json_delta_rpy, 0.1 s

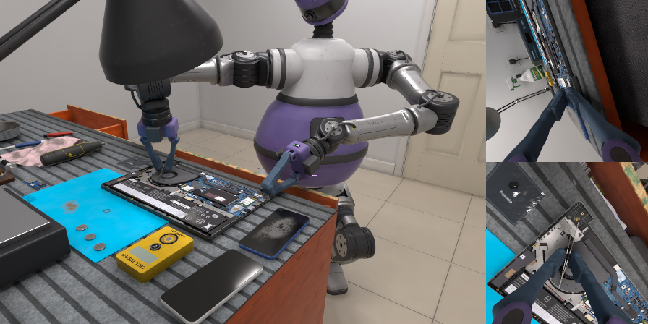R 376 -507 789, -15 3 -99, 18 98 0, 8. L 524 -267 784, 47 -79 -39, -20 33 -92, 0. Camera 1191 -418 1126, -92 13 -38, 13 99 1

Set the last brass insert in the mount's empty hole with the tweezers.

{"right": {"position": {"x": 0.6, "y": 0.8, "z": -1.1}, "rotation": {"roll": 0.5, "pitch": 0.9, "yaw": 0.0}, "grip": 0.09}}
